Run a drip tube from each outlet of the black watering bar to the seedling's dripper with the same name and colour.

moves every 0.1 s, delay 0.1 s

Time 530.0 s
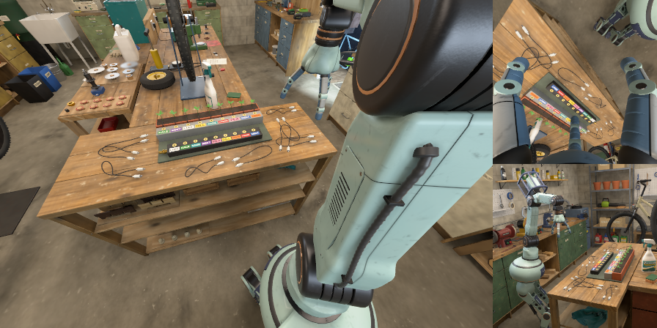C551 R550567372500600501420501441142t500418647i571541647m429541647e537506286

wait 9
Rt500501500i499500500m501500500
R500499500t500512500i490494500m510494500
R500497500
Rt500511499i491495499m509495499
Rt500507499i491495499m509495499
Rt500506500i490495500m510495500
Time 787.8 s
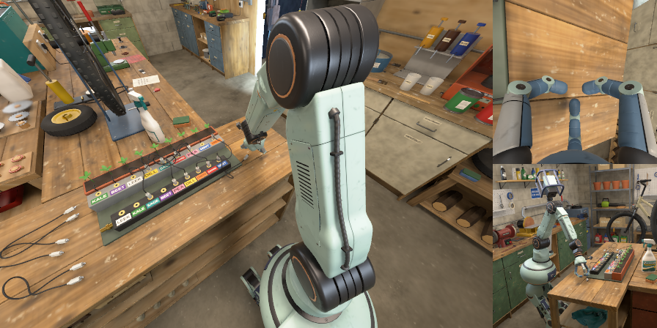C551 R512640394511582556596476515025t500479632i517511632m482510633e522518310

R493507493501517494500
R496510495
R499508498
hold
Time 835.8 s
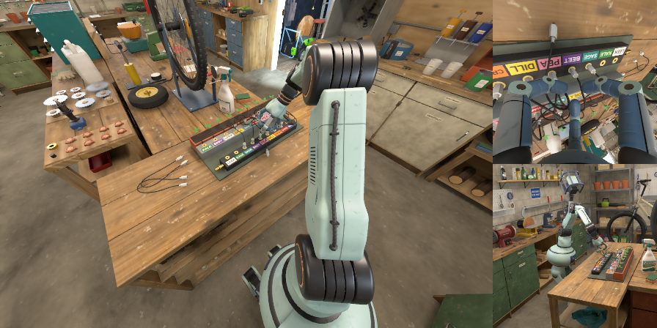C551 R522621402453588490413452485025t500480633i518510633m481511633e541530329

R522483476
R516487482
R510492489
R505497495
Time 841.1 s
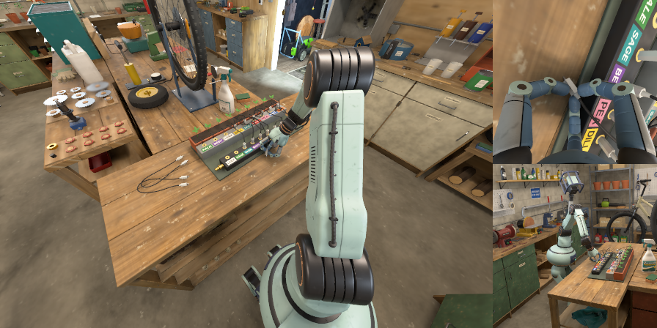C551 R527651395455589500450475583012t500482631i511507632m489506632e543534333

R508485494i495497497m505498497
R514476491t500502500i495497497
R517470489t500503500i494497497m506498497
R517469488t500503499i493496496m507497496
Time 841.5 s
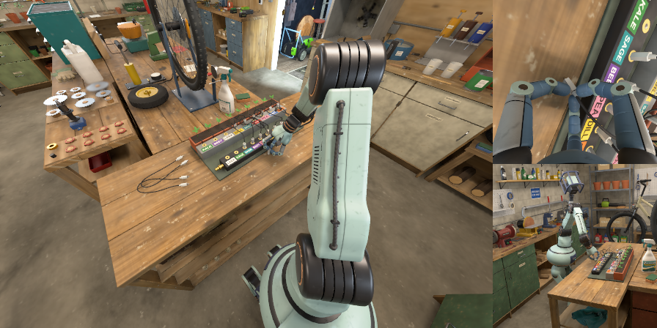C551 R530645392455589501450474583009t500484631i510505632m490505632e544530329

R513475491t500504498i492496495
R509483494t500505498i491495494m509496495
R505491497t500505498m510496494
Rt500505498i490495493m510495493
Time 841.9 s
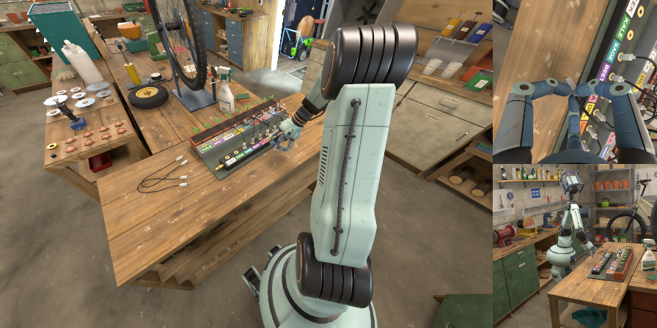C551 R536634389455589501450474583008t500485631i509505633m490504632e546524322

Rt500506497i488494492m511495492
Rt500507496i488494491m512494491
R500499500
R500493500
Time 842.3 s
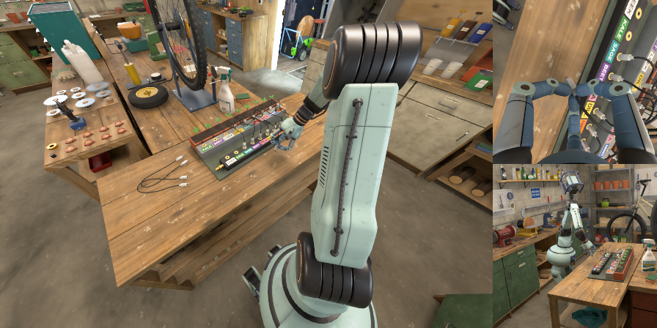C551 R536633388455589500450475583008t500485631i509505633m490504633e546523322

R499485500501500499500
R495472500503502496500
R491460501505504492500
R483455502505507488500
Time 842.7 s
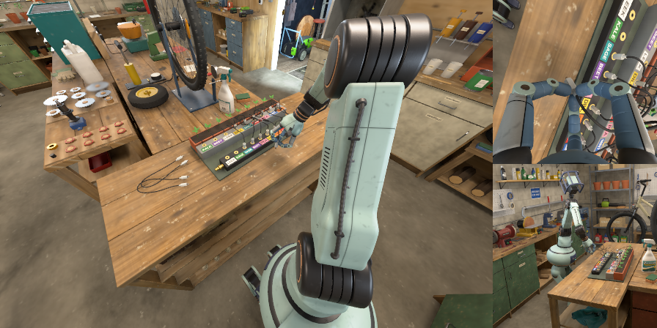C551 R536627388457590503450474583008t500485631i509505633m490504633e544520317

R475458503504510486500
R467463506505511487500
R461470508505510489500
R456479510506509491500
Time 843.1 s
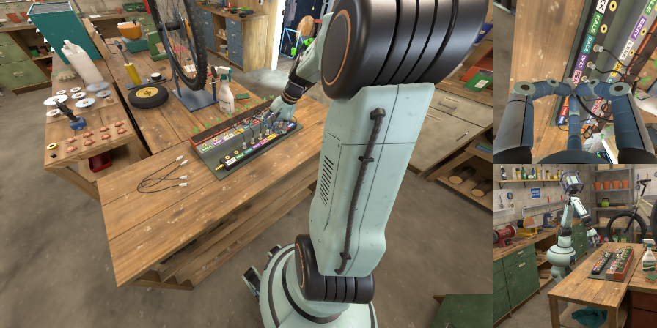C551 R526608391476596514457476587008t500485631i509505633m490504633e536512303

R452486511506508493500
R451492511506507496500
R451497510506507497500
R450500511507507499500
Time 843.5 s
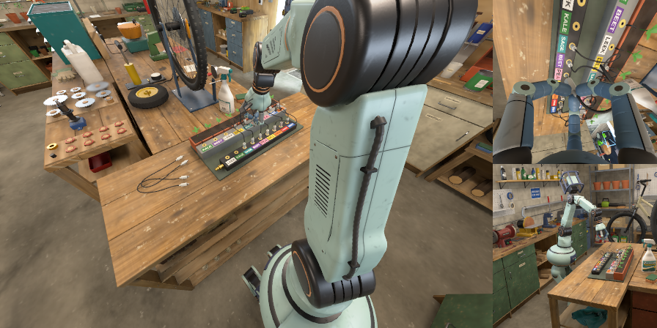C551 R506601395489596525465473590008t500485631i509505633m490504633e530511300

R450501511508507500500
R451502511508507501500i487493490m513494490
R452504510508508502500
R454511510508509503500
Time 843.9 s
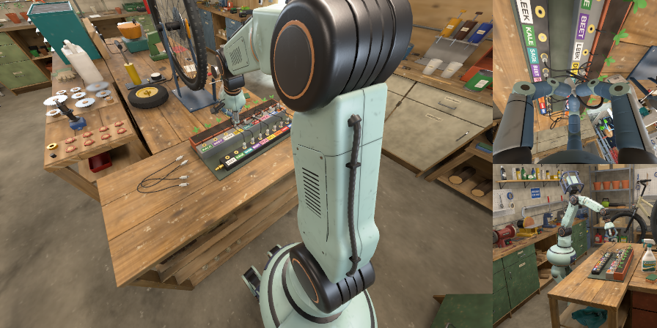C551 R482602401494593537475462589008t500485631i509505633m490504633e520516304

R459519509507510503500
R467528507505510503500
R476534506504510502500
R486534504502507501500
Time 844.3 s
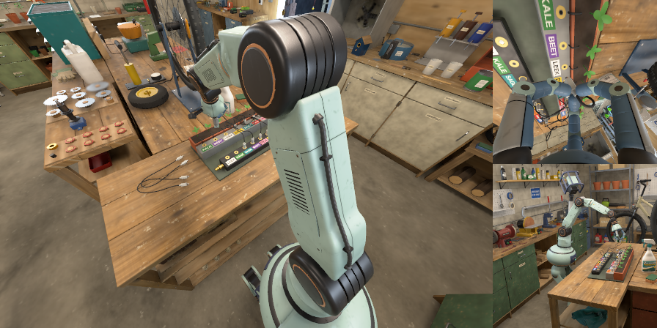C551 R465611405497589546490454588007t500485631i509505633m490504633e511522310

R492530502500503500500
R497521500
R500513500499500500500
R501506500
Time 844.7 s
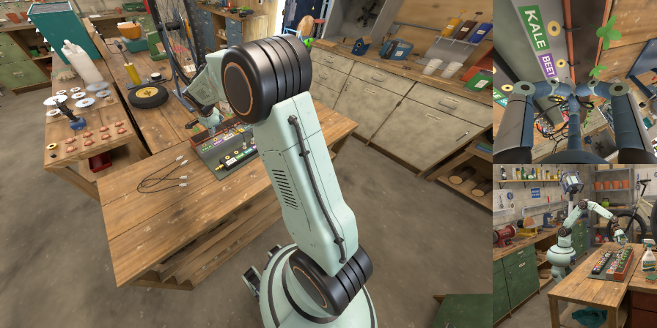C551 R462622405499589546494454588007t500485631i509505633m490504633e507526313

R501502500500500500500
R500500500
hold
R500501500
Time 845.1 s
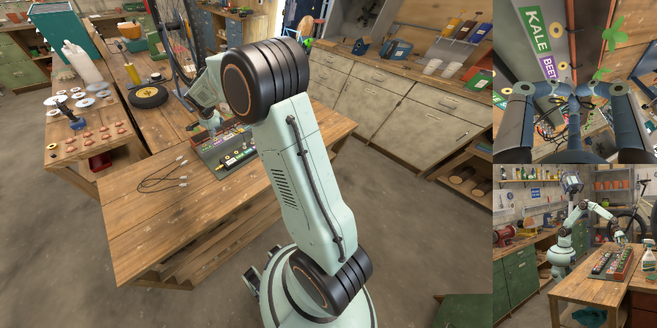C551 R462623406499589546494454589007t500485631i509505633m490504633e507527314

R499505500
R498510501
R498515501
R498518501
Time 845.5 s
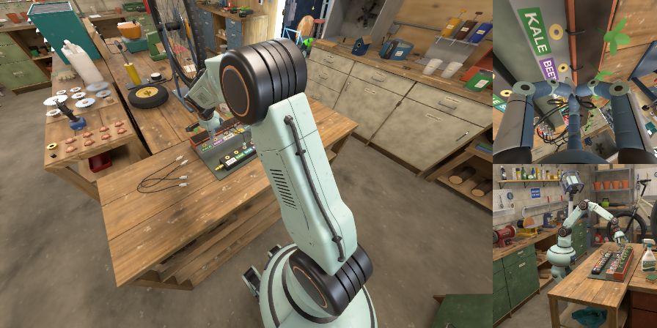C551 R462626406499589546494454589007t500485631i509505633m490504633e506528315

R498515501
R499510500
R500508500
R500509500
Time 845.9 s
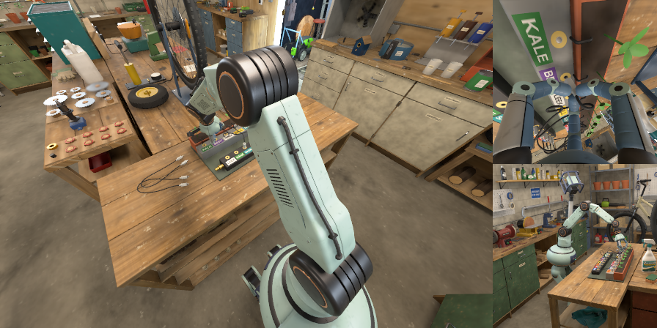C551 R461632406499589546494454589007t500486631i509505633m490505633e504530317

R500513500
R501516500
R501517501
R502519501
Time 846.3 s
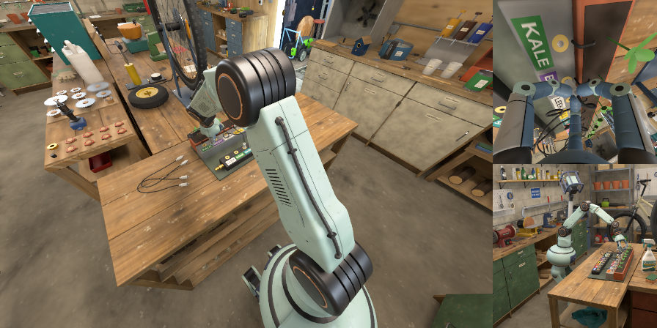C551 R461634406498588547494453588008t500487629i510507633m491507632e504531318

hold
hold
R502509500
R502503500
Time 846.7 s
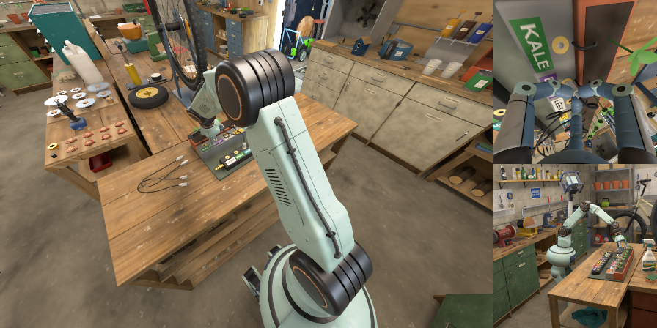C551 R460634407498588547494453588008t500488628i510509632m491508632e503531319

R502500501
R502498501
hold
hold
